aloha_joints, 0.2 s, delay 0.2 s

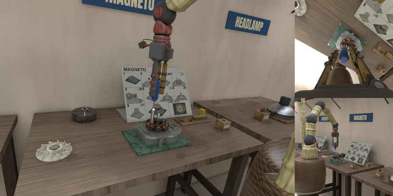R joints -49 9 25 94 0 52 171, 391 420 226, 0 0 -100, 85 -53 0, 43. Torso joints 265. Base. Camera -292 526 405, 95 -10 -30, -8 -99 10
[-0.860, 0.157, 0.438, 1.632, 0.001, 0.912, 2.993, 0.32, 0.265, 0.000, 0.000, 0.000]

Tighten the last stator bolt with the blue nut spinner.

[-0.859, 0.157, 0.439, 1.629, 0.002, 0.912, 2.395, 0.32, 0.266, 0.000, 0.000, 0.000]
